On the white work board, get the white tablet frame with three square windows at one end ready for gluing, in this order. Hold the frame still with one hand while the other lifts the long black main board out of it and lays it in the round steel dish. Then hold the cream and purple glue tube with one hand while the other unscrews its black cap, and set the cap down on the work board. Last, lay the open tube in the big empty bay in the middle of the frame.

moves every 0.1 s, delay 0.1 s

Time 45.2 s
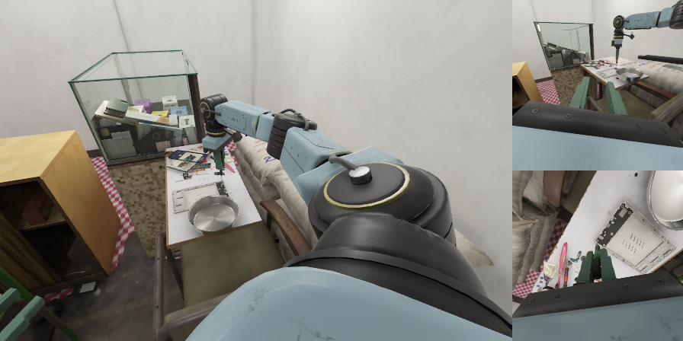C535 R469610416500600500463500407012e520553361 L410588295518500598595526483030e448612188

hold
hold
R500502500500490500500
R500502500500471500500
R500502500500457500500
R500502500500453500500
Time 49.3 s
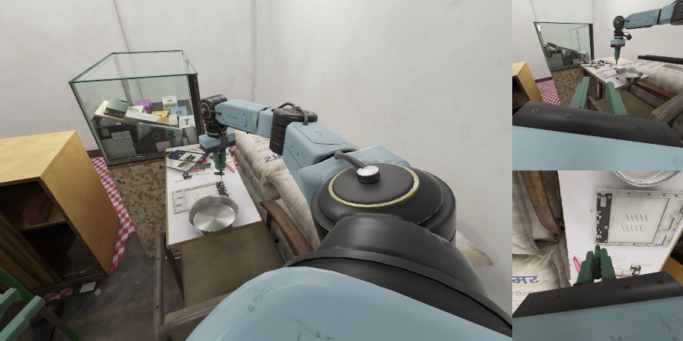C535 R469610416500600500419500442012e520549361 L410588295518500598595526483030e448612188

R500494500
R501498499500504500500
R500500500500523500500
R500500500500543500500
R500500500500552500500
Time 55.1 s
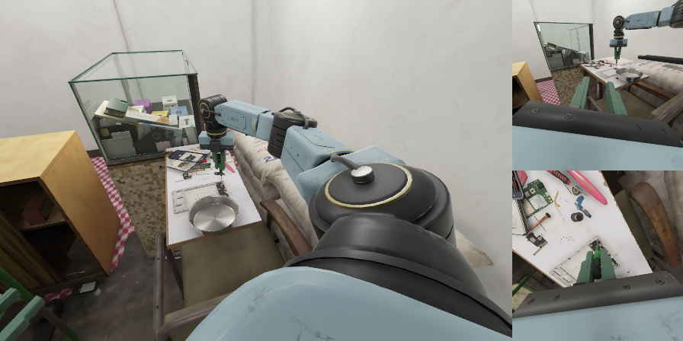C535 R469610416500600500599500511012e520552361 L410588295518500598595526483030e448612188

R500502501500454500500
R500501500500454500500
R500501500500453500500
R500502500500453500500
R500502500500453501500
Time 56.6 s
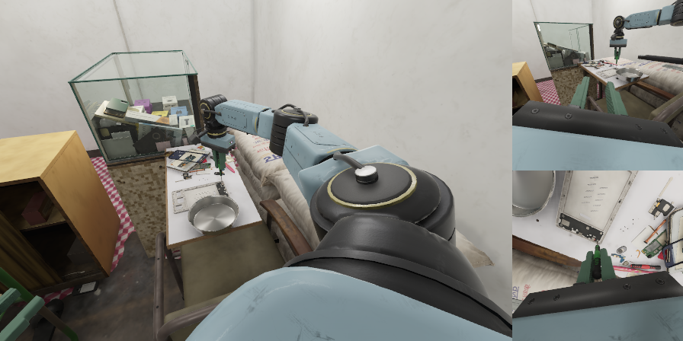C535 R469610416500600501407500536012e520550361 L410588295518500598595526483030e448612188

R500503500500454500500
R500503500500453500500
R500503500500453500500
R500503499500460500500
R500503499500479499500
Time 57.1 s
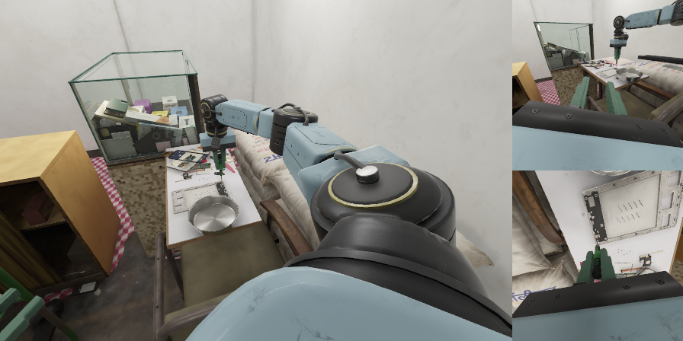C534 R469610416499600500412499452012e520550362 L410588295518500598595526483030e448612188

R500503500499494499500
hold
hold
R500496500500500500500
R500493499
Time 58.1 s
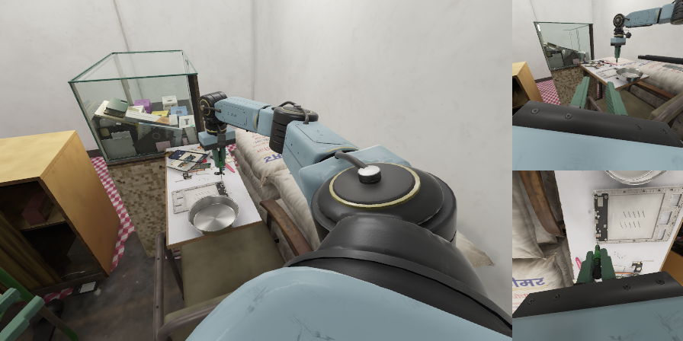C535 R469608416500600500407500463012e520549361 L410588295518500598595526483030e448612188

R500500500500553500500
R500500500500554500500
R500500500500554500500
R500500500499554500500
R500500500499553500500
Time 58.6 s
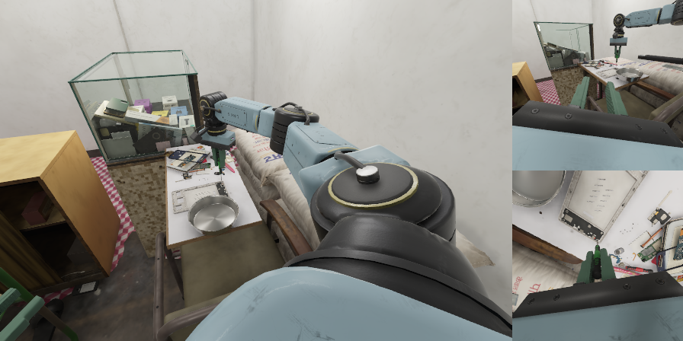C535 R469607416500600500426500567012e520550361 L410588295518500598595526483030e448612188

R500500500500553500500
R500500500500554500500
R500500500500554500500
R500500500500554500500
R500500500500554500500
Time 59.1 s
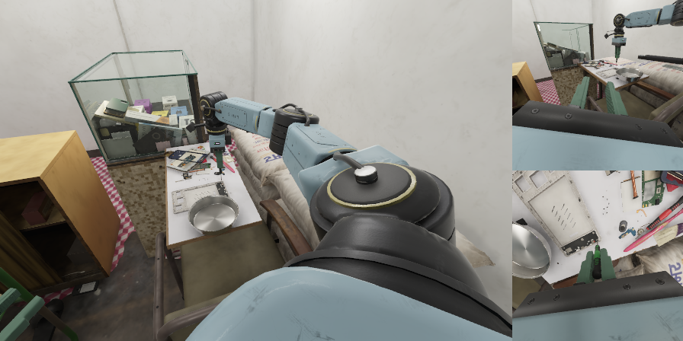C535 R469607416500600500508500600012e521550361 L410588295518500598595526483030e448612188

R500500500499554500500
R500500500499554500500
R500500500500554499500
R500500500500553499500
R500500500500553500500
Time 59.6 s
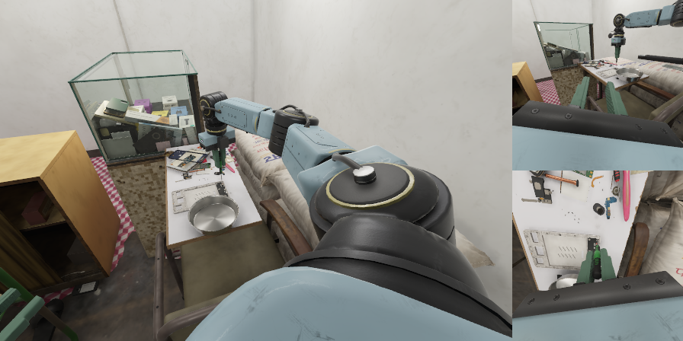C535 R469607416500600500589499545012e520551361 L410588295518500598595526483030e448612188

R500500500500554500500
R500500500500554500500
R500500500499554500500
R500500500499554500500
R500500500500554500500
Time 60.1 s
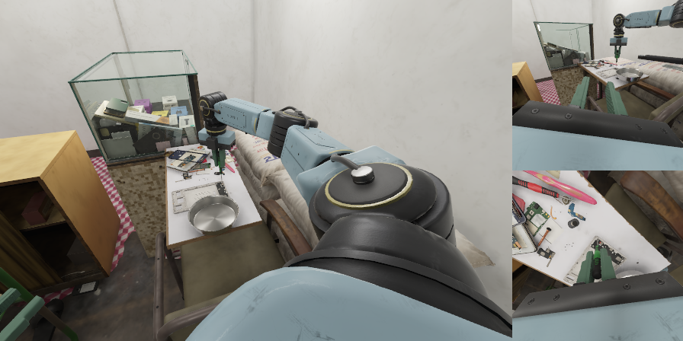C535 R469607416500600500585500448012e520552361 L410588295518500598595526483030e448612188

R500500500500553499500
R501500500499554500500
R500500499499555500500
R500500500500554500500
R499500500500550500500
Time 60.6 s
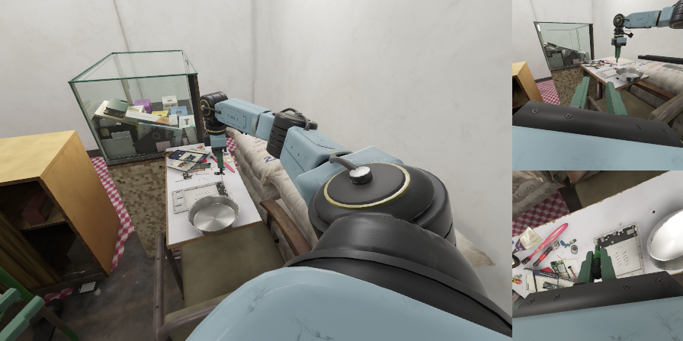C535 R469607415500600499500499400012e520553361 L410588295518500598595526483030e448612188

R500500500500531500500
R500500500500511500500
hold
hold
R500502500500500500500
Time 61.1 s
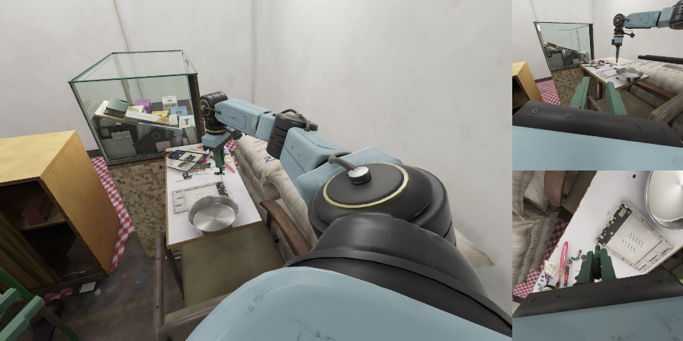C535 R469607416500600500463500407012e520553361 L410588295518500598595526483030e448612188

R500505500
R499505499
R499503499
R500502500
R500502500
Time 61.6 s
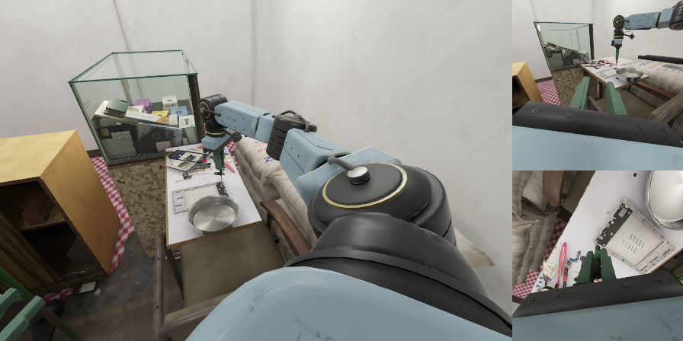C535 R469609415500600500463500407012e519554361 L410588295518500598595526483030e448612188

R500502500
hold
hold
R500500500
R501499500
hold
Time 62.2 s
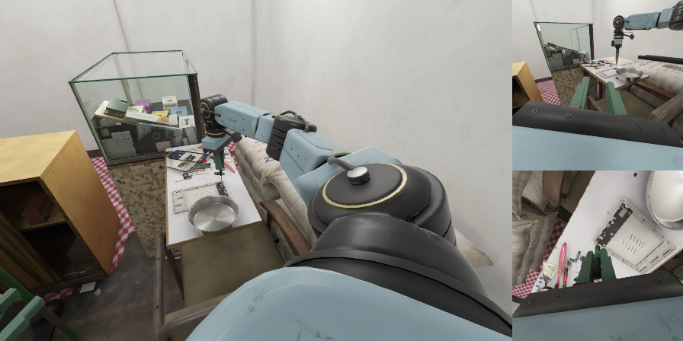C535 R469609415500600500463500407012e520554361 L410588295518500598595526483030e448612188

hold
R499501500
R499502501
hold
R500502500
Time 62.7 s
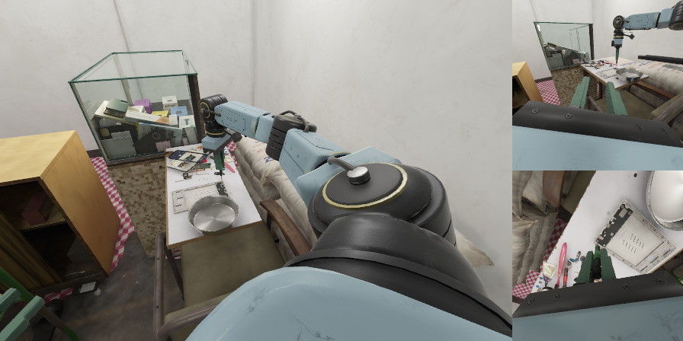C534 R469609416500600500463500407012e519554361 L410588295518500598595526483030e448612188

hold
hold
R500500500
R500498500
R500499500
R500500500
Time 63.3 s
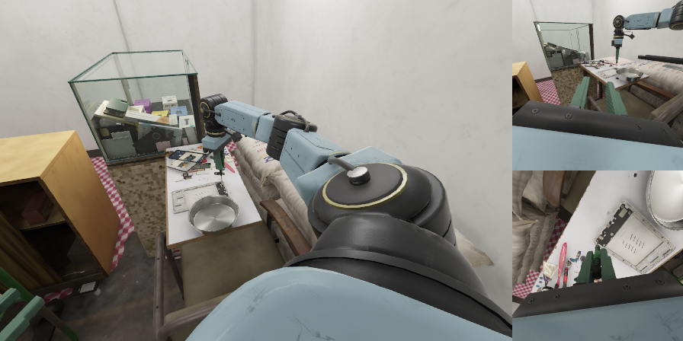C535 R469609415500600500463500407012e520554361 L410588295518500598595526483030e448612188

R500502500
R500502500
R500502500
hold
hold
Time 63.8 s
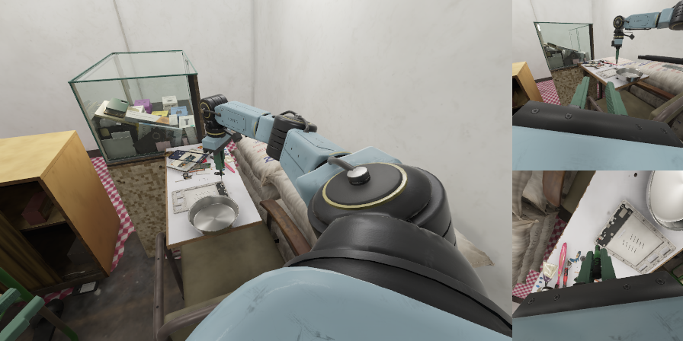C535 R469609416500600500463500407012e519554361 L410588295518500598595526483030e448612188

hold
R500501500
R500499500
hold
R499500501
R499501501
R500502500
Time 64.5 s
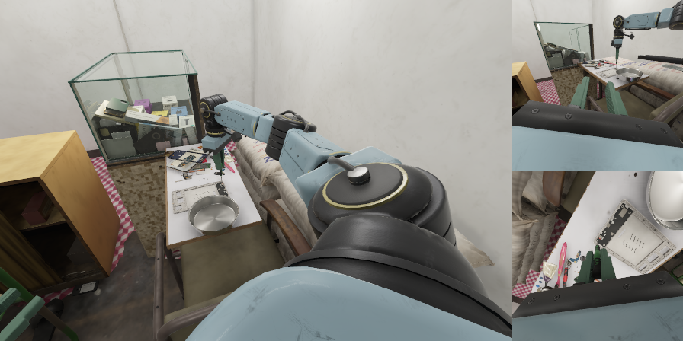C535 R469609416500600500463500407012e519554360 L410588295518500598595526483030e448612188

hold
hold
hold
R501500500
R501498500
R501499500
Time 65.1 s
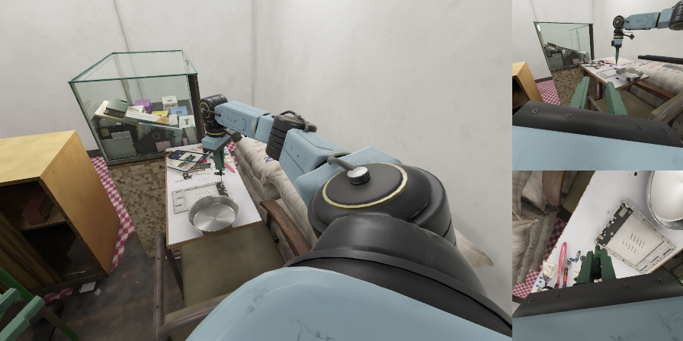C535 R469609416500600500463500407012e519554360 L410588295518500598595526483030e448612188

R500501500
R500503500
hold
R500502500
hold
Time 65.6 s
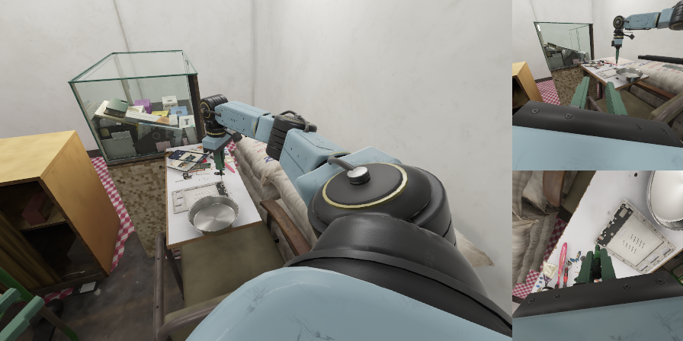C535 R469609416500600500463500407012e519554361 L410588295518500598595526483030e448612188

hold
R500501500
R500499499
hold
R500500500
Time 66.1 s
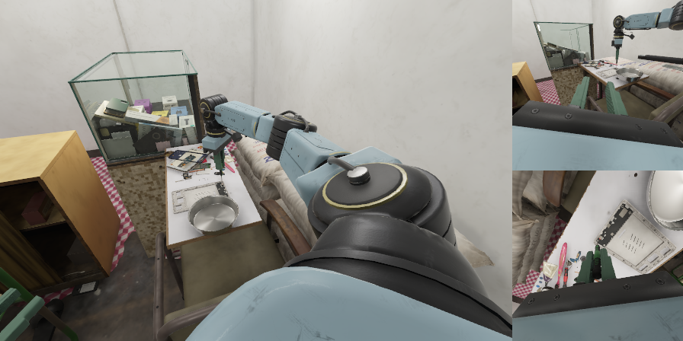C535 R469609415500600500463500407012e520554361 L410588295518500598595526483030e448612188

R499501500
R499502500
hold
hold
R500500500
R500499500
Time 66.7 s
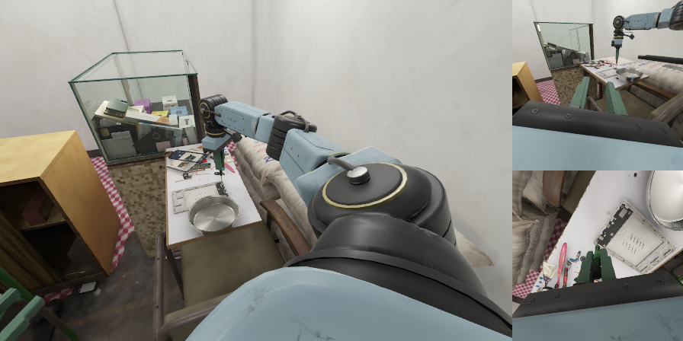C535 R469609415500600500463500407012e519554361 L410588295518500598595526483030e448612188

hold
hold
R499501501
R499502501
hold
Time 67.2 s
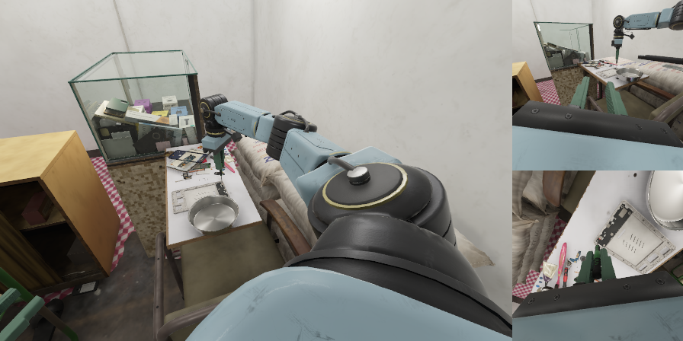C535 R469610416500600500463500407012e519554360 L410588295518500598595526483030e448612188

hold
R500502500500490500500
R500502500500471500500
R501502500500457500500
R501502500500453500500
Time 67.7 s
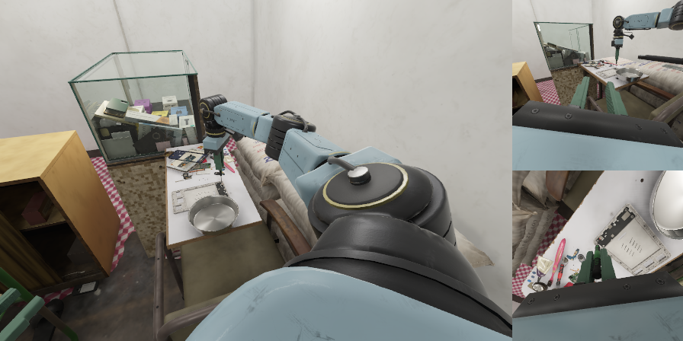C535 R469610416500600500490500400012e519554361 L410588295518500598595526483030e448612188

R501502500500453500500
R500502500500453500500
R500502500500452500500
R500502500501452500500
R500502500501453500500
